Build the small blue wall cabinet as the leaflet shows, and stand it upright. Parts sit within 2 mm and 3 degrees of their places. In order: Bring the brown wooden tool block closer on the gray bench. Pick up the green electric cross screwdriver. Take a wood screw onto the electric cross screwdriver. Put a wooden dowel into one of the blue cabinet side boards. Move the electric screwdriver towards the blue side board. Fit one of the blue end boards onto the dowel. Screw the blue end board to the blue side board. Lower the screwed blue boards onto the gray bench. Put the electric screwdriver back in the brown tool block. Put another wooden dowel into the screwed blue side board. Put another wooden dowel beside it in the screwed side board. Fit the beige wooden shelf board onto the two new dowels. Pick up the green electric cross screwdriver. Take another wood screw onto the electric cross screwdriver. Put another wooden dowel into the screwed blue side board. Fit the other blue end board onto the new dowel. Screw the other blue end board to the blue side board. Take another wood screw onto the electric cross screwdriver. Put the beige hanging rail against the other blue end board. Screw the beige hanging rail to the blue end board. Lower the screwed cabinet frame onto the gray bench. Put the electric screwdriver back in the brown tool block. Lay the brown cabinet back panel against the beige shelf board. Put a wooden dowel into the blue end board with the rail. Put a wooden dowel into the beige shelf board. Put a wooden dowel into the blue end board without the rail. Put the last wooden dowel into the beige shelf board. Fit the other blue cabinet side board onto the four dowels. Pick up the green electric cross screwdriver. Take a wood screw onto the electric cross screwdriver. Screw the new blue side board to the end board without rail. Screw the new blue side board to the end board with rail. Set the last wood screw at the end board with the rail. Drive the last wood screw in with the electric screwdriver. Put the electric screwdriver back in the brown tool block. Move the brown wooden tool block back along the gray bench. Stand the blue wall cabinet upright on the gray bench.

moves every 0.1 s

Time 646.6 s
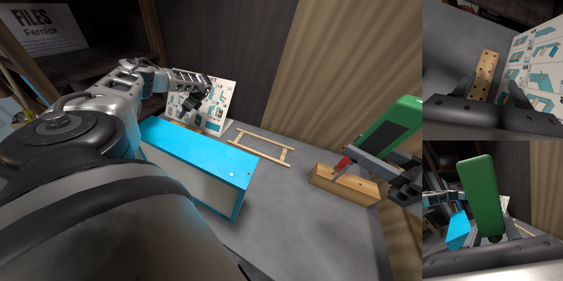C544 R570550301445500584584499555042e604566184 L463607412448582522540501592071e449537346 E550544

hold
hold
L499504500
L498509501
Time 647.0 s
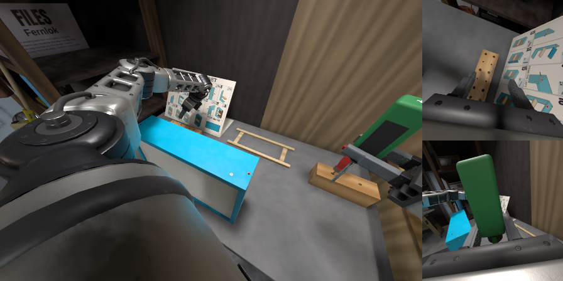C544 R570550301445500584584499555042e604566184 L462607412447582523540500592071e449537346 E550544

L496515502500501500500
L495519504500501500487
L495522504
L496521504500500500473
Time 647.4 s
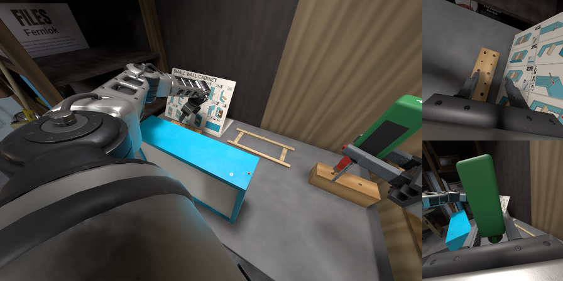C544 R570550301445500584584499555042e604566184 L461615414448582523540500591058e452540347 E550544

L496516503
L497511502501501500500
L498506500
hold
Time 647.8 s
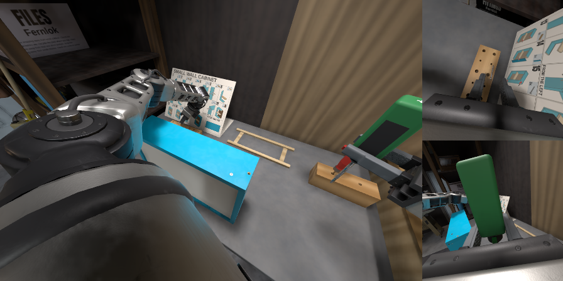C544 R570550301445500584584499555042e604566184 L459620415447582524541500591032e454543347 E550544

hold
L500500500500500500488
hold
hold
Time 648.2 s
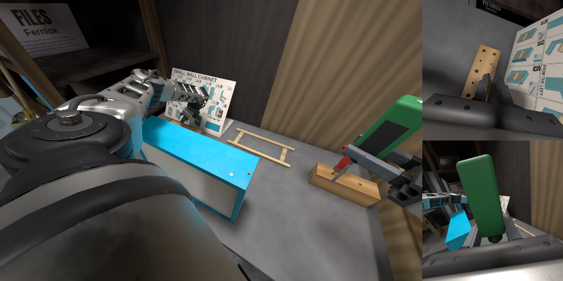C544 R570550301445500584584499555042e604566184 L459620415447582524541500591020e454543347 E550544

hold
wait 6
L499502501
L497504501
L495507501
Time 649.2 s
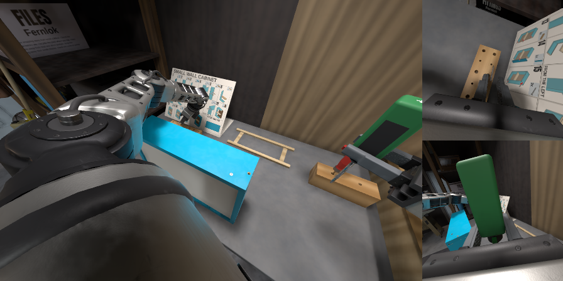C544 R570550301445500584584499555042e604566184 L458622415447582524541500591020e454544347 E550544

L493508501499501499500
L494508502
L495506502500500500500
L498505501
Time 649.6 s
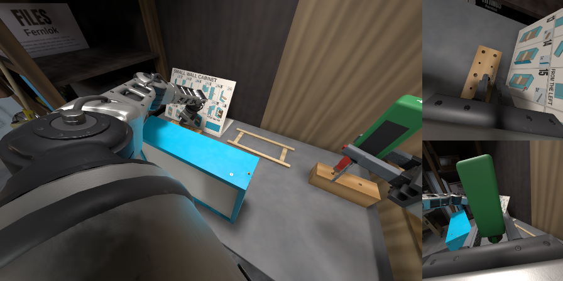C544 R570550301445500584584499555042e604566184 L456625415448582524542500591020e455545346 E550544

L498503501
hold
hold
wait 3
L500500500500500500480
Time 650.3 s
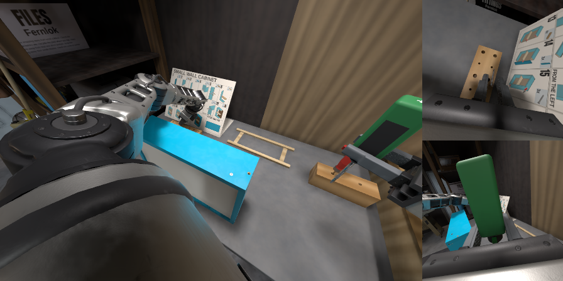C544 R570550301445500584584499555042e604566184 L456625416448582524542500591020e455546346 E550544

hold
hold
hold
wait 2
L500496499
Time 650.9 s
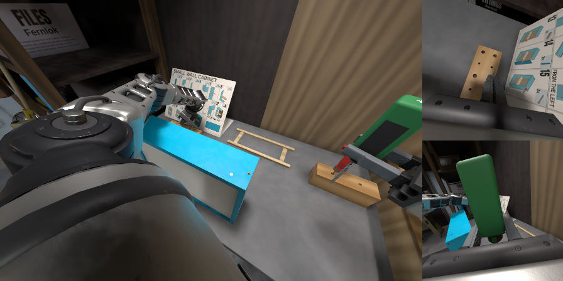C544 R570550301445500584584499555042e604566184 L456625416448582524542500591002e455546346 E550544

L500490499
L501483499499500500500
L505479496497501500500
L516474487492502499500
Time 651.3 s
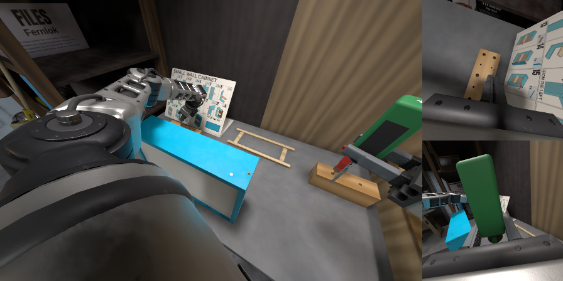C544 R570550301445500584584499555042e604566184 L458618414448583521543503590002e452542346 E550544

L528470478487504498500
L536468471483506497500
L538467466481507497500
L538466463481507497500e507485503
